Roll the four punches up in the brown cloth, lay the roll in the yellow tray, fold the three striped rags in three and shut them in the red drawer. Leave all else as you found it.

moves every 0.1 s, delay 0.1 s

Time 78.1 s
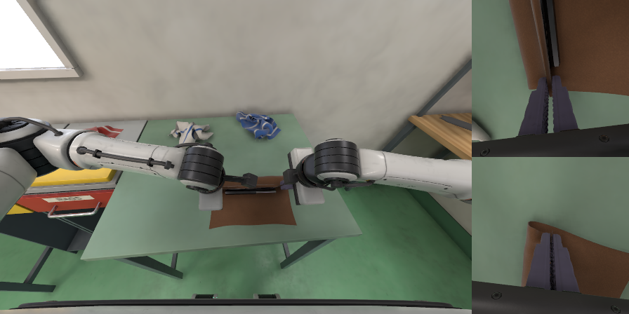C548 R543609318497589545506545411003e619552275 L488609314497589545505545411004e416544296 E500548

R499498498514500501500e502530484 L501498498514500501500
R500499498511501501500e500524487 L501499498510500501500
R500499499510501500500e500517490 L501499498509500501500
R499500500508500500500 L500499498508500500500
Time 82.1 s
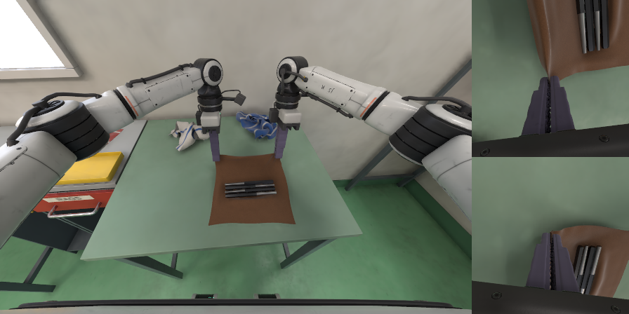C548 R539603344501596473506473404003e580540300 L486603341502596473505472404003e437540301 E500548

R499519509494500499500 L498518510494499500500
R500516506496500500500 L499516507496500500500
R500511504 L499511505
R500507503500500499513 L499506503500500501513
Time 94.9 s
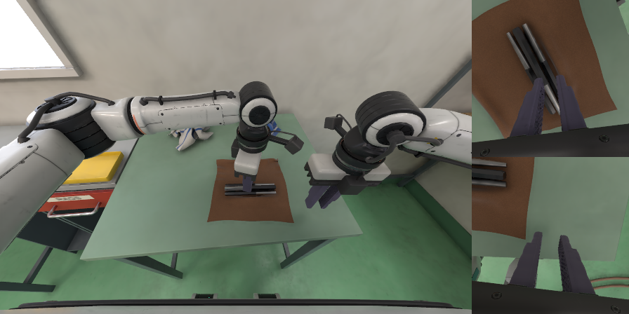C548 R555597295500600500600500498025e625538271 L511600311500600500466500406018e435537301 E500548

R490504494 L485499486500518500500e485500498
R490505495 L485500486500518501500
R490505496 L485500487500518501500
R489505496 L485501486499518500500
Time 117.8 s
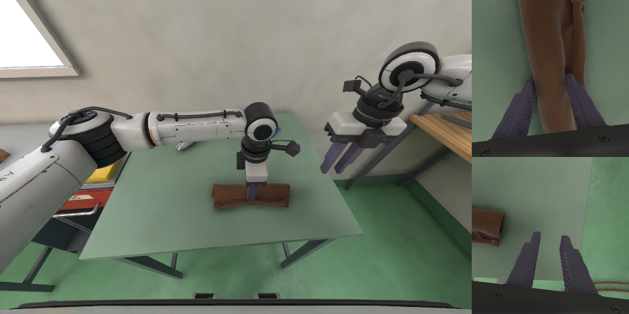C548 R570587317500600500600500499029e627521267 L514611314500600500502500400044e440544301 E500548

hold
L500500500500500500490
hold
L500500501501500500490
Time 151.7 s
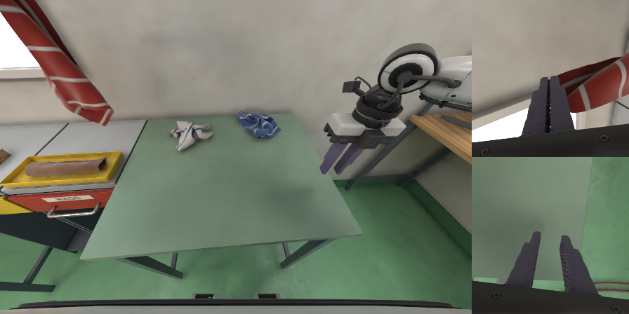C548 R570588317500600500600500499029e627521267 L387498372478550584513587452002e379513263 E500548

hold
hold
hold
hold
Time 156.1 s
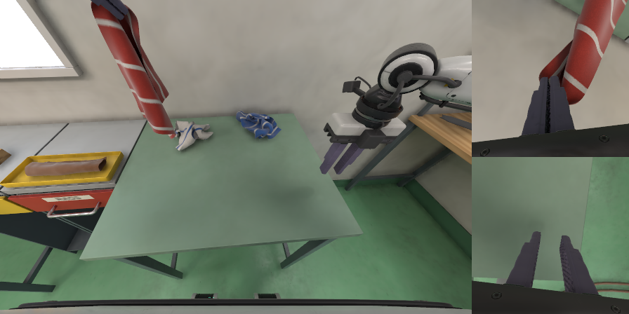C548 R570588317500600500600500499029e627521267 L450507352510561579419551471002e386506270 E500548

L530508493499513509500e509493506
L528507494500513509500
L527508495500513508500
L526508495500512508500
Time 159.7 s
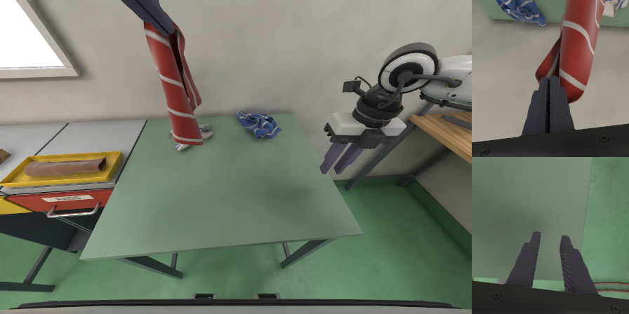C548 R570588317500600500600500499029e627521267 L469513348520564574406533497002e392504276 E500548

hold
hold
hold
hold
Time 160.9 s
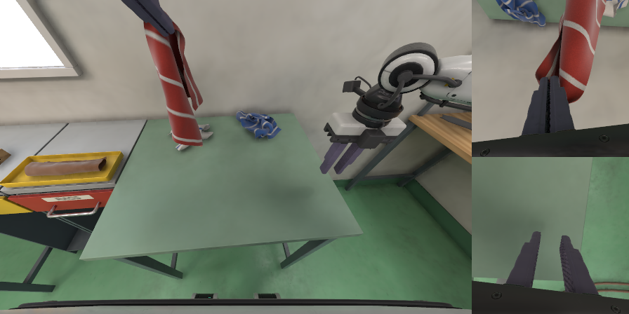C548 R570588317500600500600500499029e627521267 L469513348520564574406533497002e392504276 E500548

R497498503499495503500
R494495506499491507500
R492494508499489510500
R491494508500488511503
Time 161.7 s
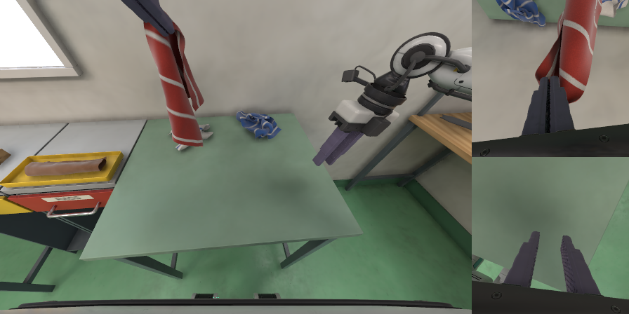C548 R563583323475597496593525528032e627524267 L469513348520564574406533497002e393504276 E500548

R488494508502487512500
R487494509503487512500
R486494509504488512500 L500500500
R486493509504488512500
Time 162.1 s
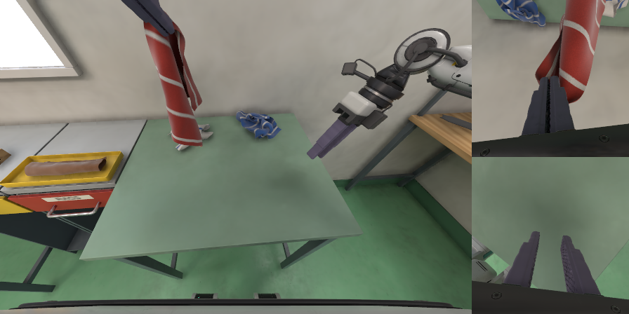C548 R557580327459591493579539546032e627526269 L469513348520564574406533497002e392504276 E500548

R486493509504487512500
R485493510505488513500
R484494510506488513500
R484494510507488513500
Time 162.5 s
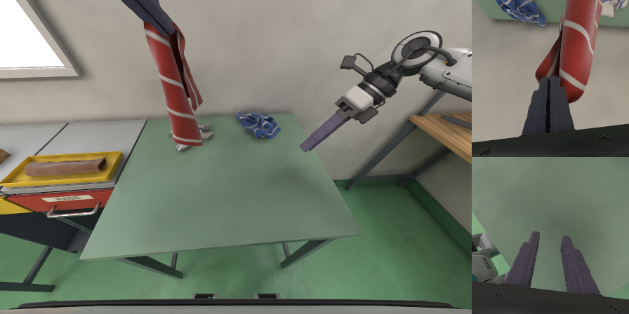C548 R551577331444582490560549563032e625530272 L469513348520564574406533497002e392504276 E500548

R483493510507489513500
R483493510507489513500e494507507
R483494510508489513500e494506507
R482494510509490514503
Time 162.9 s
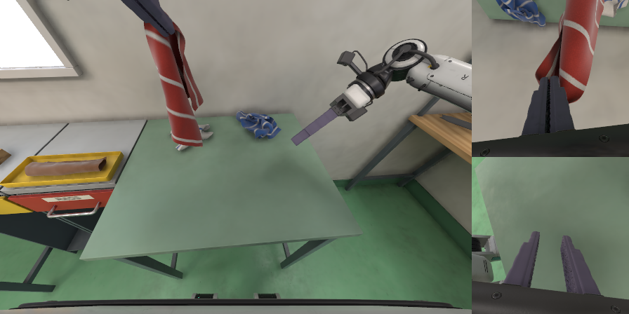C548 R543574335430571487537551578032e622533276 L469513348520564574406533497002e392504276 E500548

R482494510509491514500
R481494510509491513500
R480494511509491513500
R480494511510492513500
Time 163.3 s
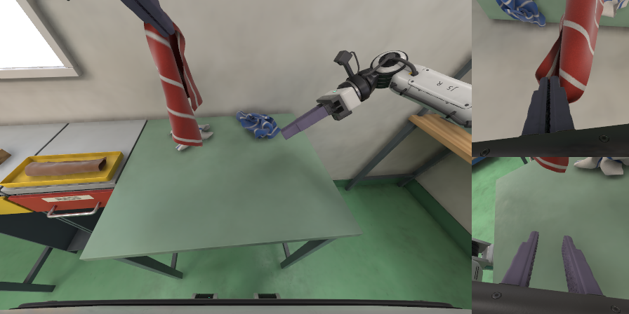C548 R535572340419557485515545588035e617538280 L469513348520564574406533497002e392504276 E500548

R480494510510493513500
R479494509510494513500
R479495510511494512500
R479495510511495512500
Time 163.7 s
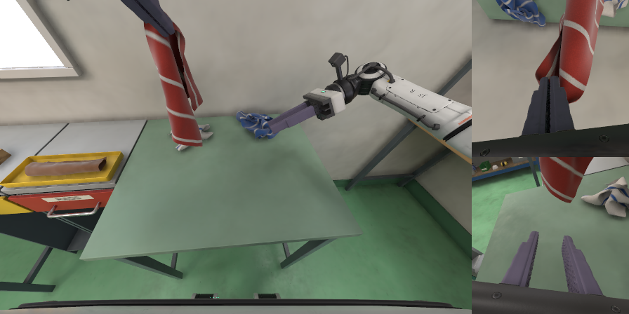C548 R526569344411543484498531595035e611544284 L469513348520564574406533497002e392504276 E500548

R479495510510495512500
R479496510510496512500
R479495509510496512500
R480495509510497511500
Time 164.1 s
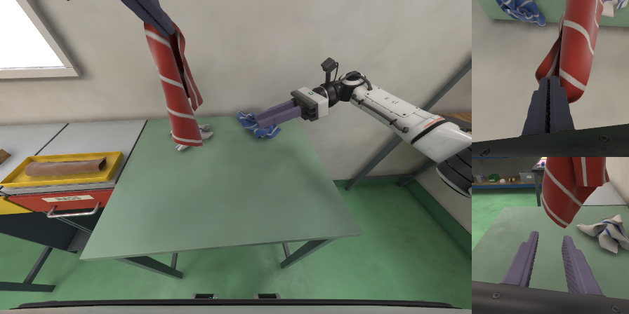C548 R516567348406528483486514598035e603550289 L469513348520564574406533497002e392504276 E500548

R480496509510498510500
R482496508509498510500
R489498505505499506500
R496499502502500502500
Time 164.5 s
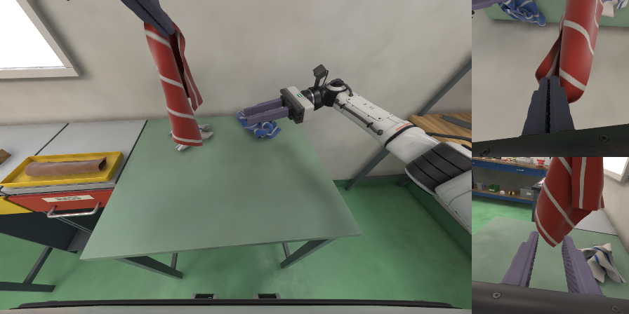C548 R509565352403518483482500598035e596554291 L469513348520564574406533497002e393504276 E500548

hold
hold
hold
hold
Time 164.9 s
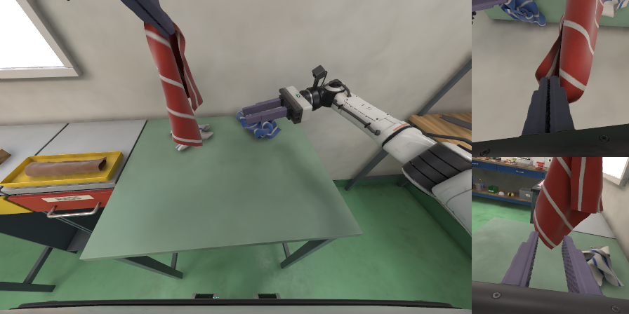C548 R509565352403517483483500598035e596554291 L469513348520564574406533497002e392504276 E500548

hold
hold
hold
R498497497500504495500
R495493494501508491500
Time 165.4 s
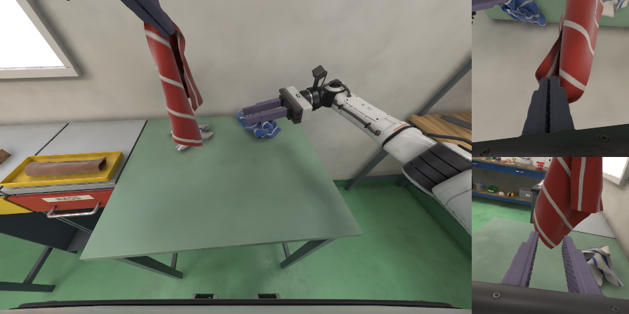C548 R509565352403518484483500599035e599553290 L469513348520564574406533497002e392504276 E500548

R494491493502510489500
R493492493501511489500e526481487 L500500500500500501500
R491492493500512490500e522478489
R491492494500512491500
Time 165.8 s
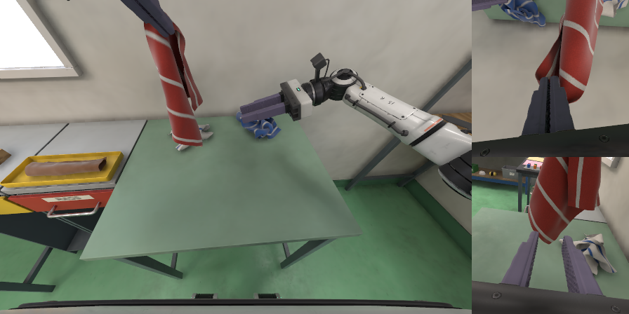C548 R506562349406534500499500600035e610545285 L469513348520564574405532497002e393504276 E500548

R490492494499513491500
R490493495499513492500
R489493495499513494500
R488494496498514495500
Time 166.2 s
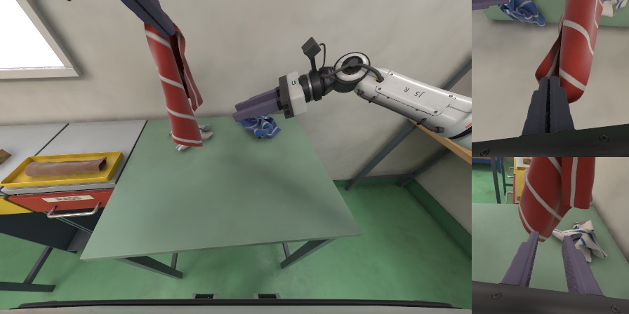C548 R501559346413546517519499598035e614535283 L469513348520564574405532497002e393504276 E500548

R487494497499515496500
R487494498499515498500
R487495499499515500500
R488497499500515500497
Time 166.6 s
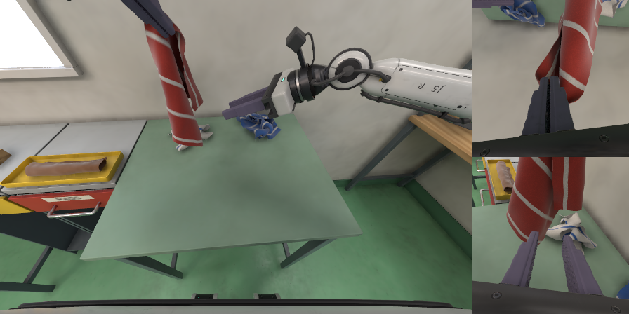C548 R496556345421550536541499591035e613521283 L469513348520564574405532497002e393504276 E500548

R487497499500515501500e489483505
R485496500500516502500e485503512
R485496502501517502500
R484495504502517502500
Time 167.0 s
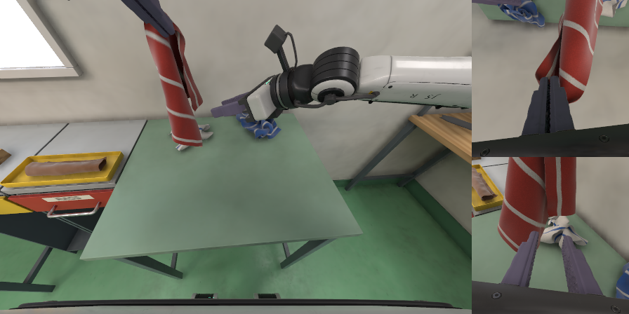C548 R489554344431549553561500580032e606519287 L469513348520564574405532497002e393504276 E500548

R483496504502515502500
R483497504502512502500
R484500506501509502500
R484505511501507501500
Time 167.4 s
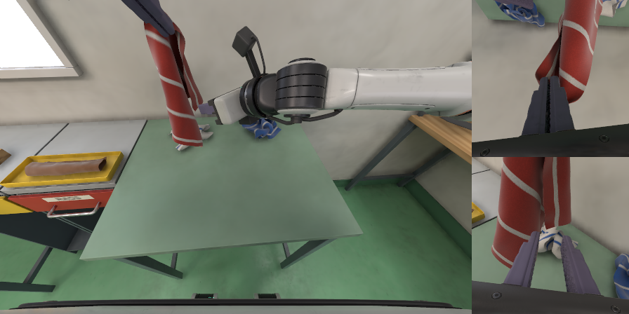C548 R482553346442546567575500566032e595521295 L469513348520564574405532497002e393504276 E500548

R483510516501505501500
R483514519501503501500e478509509
R487512517e484507506
R494506508e492505503
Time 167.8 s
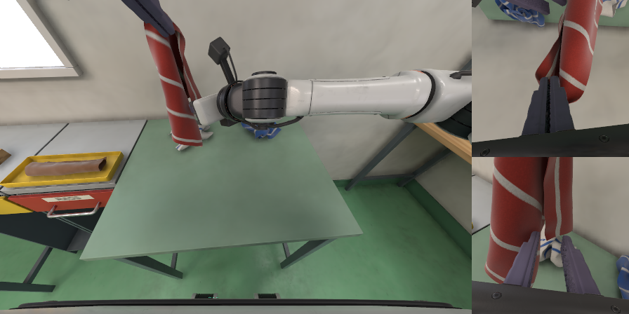C548 R474558353446544572580500560032e585525298 L469513348520564574405532497002e393504276 E500548

Re500500500
hold
R500500500
hold
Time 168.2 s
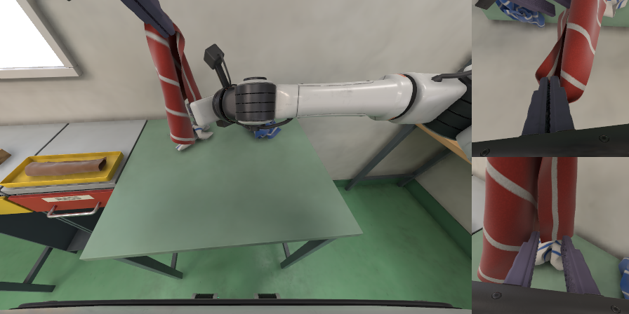C548 R474558354446544572580500560032e585525299 L469513348520564574405532497002e393504276 E500548

hold
hold
hold
hold
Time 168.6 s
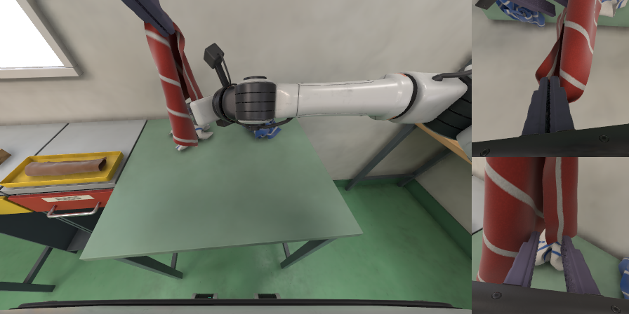C548 R474558354446544572580500560032e585525299 L469513348520564574405532497002e393504276 E500548

hold
hold
hold
hold
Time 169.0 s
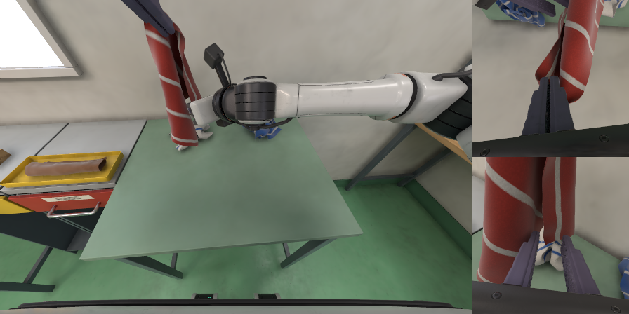C548 R474558354446544572580500560032e585525299 L469513348520564574405532497002e393504276 E500548

hold
hold
hold
hold
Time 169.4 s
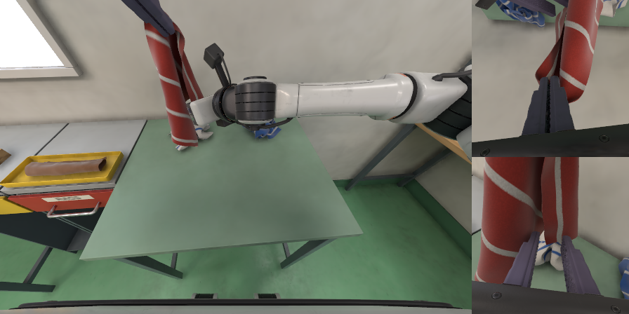C548 R474558354446544572580500560032e585525299 L469513348520564574405532497002e393504276 E500548

hold
hold
hold
hold
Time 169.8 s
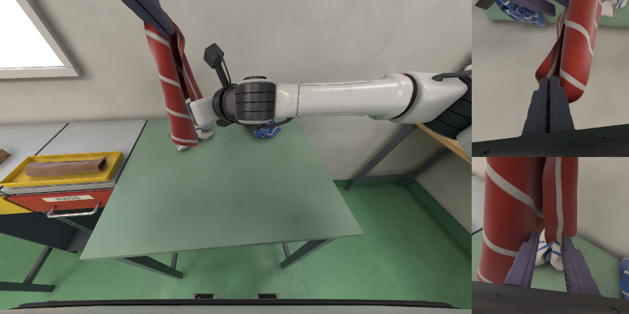C548 R474558354446544572580500560032e585525299 L469513348520564574405532497002e393504276 E500548

hold
hold
hold
hold
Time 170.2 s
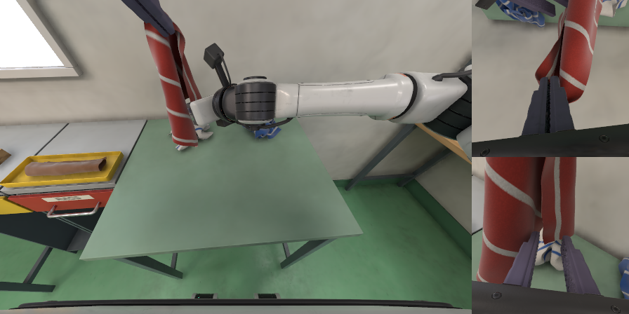C548 R474558354446544572580500560032e585525299 L469513348520564574405532497002e393504276 E500548

hold
hold
hold
hold
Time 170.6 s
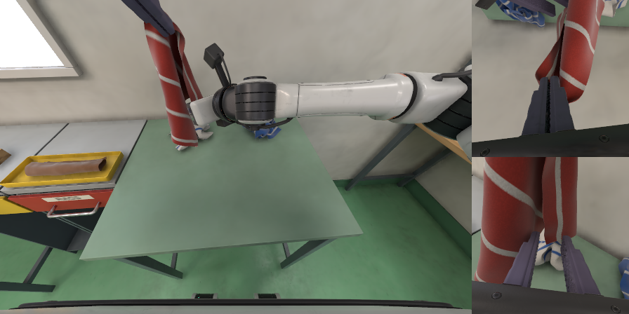C548 R474558354446544572580500560032e585525299 L469513348520564574405532497002e393504276 E500548

hold
hold
hold
hold
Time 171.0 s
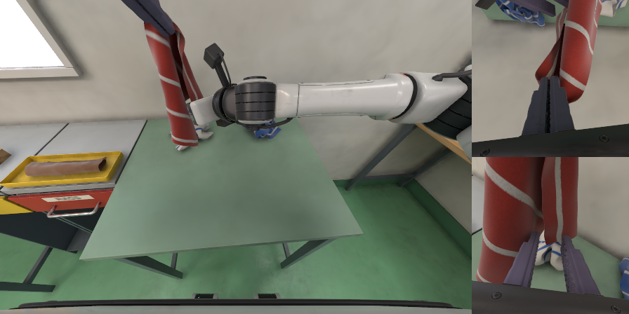C548 R474558354446544572580500560032e585525299 L469513348520564574405532497002e393504276 E500548

hold
R498502501
R496505502
R495506504
R494506506
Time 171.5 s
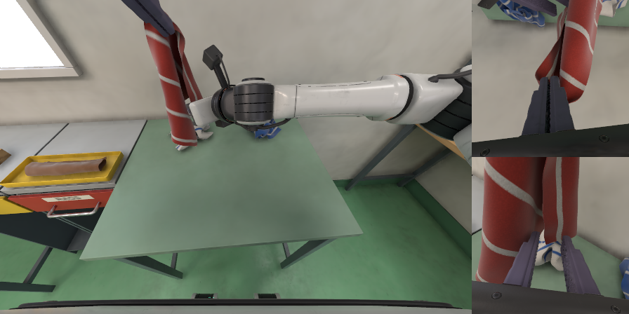C548 R472560355446544571580500561032e583526299 L469513348520564574405532497002e393504276 E500548

R494506508
R494506509
R496503506
hold
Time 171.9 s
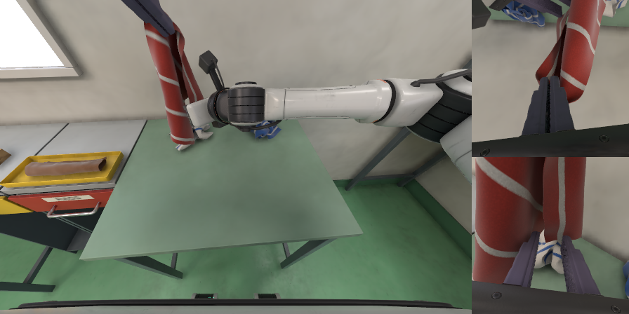C548 R470562358446544571580500560032e581528300 L469513348520564574405532497002e393504276 E500548

hold
hold
hold
hold
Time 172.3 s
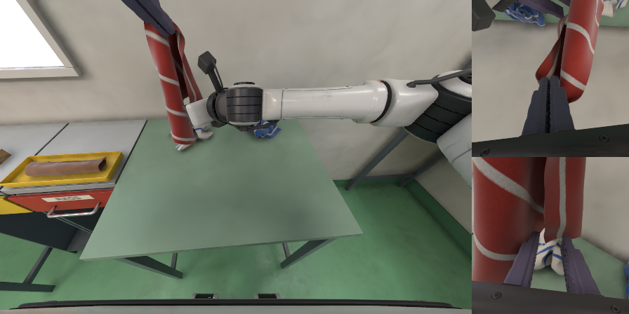C548 R470562359446544572580500560032e581528300 L469513348520564574405532497002e393504276 E500548

hold
hold
hold
hold
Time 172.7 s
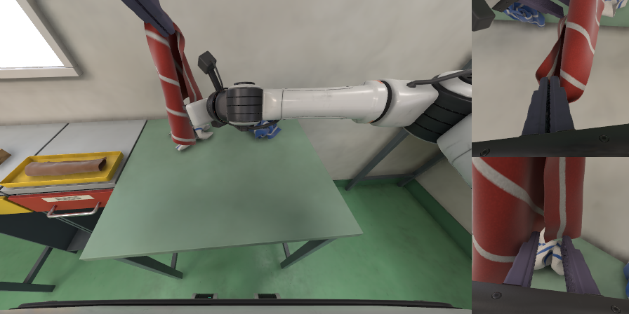C548 R470562359446544572580500560032e581528300 L469513348520564574405532497002e393504276 E500548

hold
hold
hold
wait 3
R499500501500507500500
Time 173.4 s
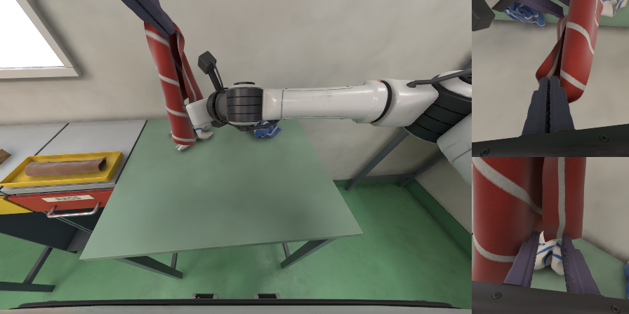C548 R470562359446544572580500560032e581528300 L469513348520564574405532497002e393504276 E500548

R498500502500514500500
R496499502500516500500
R497499503500516500500
R498499503501516500500e468497502
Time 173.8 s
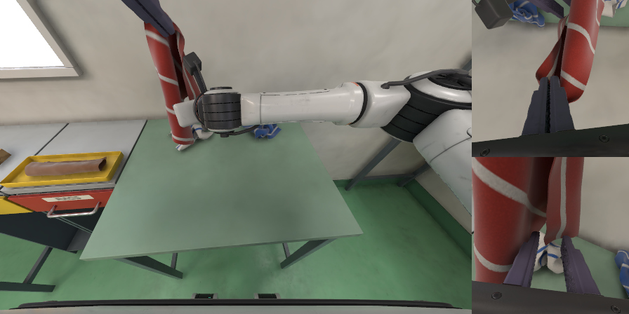C548 R469562360463544582591500541032e569528302 L469513348520564574405532497002e393504276 E500548

R498498503501515500500
R499498502500509500500
R500500501500503500500
R500500500
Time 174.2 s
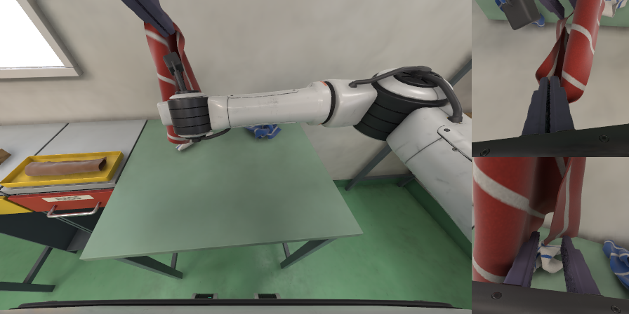C548 R468561361475544586596500528032e560528302 L469513348520564574405532497002e393504276 E500548

hold
hold
hold
hold
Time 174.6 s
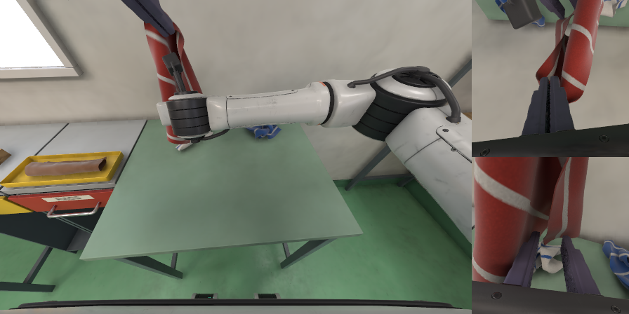C548 R468562361475544586596500528032e560528302 L469513348520564574405532497002e393504276 E500548

hold
hold
hold
hold
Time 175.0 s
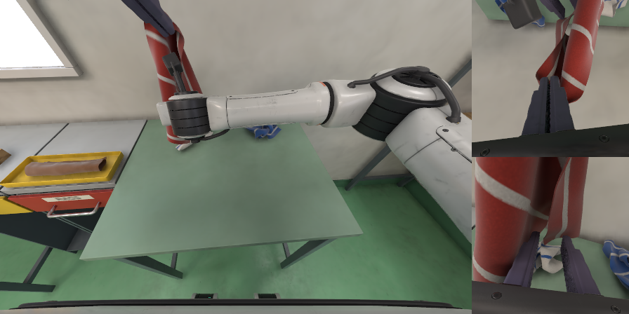C548 R468562360475544586596500528032e560528302 L469513348520564574405532497002e393504276 E500548

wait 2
R500500500500500500490
R499500501500500500490
R498501501500500500490
R497501500500500500490
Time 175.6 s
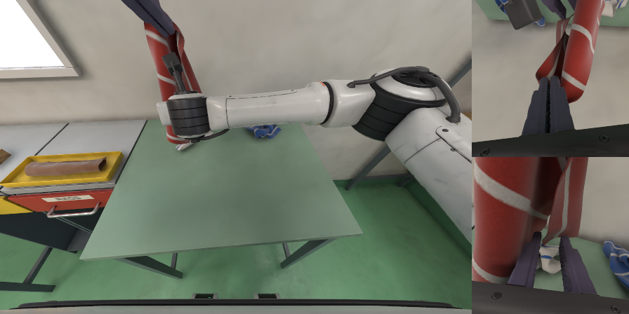C548 R468562361475544586596500528022e560528302 L469513348520564574405532497002e393504276 E500548

R498501500500500500490
R499500501500500500490
R500500501500500500490
R500500500500500500495
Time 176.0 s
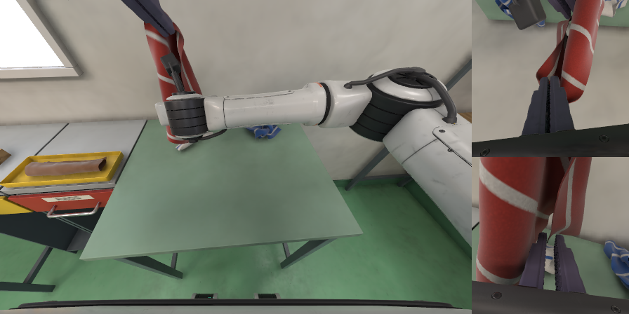C548 R467562361475544586596500528012e559528302 L469513348520564574405532497002e393504276 E500548

R500500500500500500494
R500500500500500500494
hold
R500500500500500500495
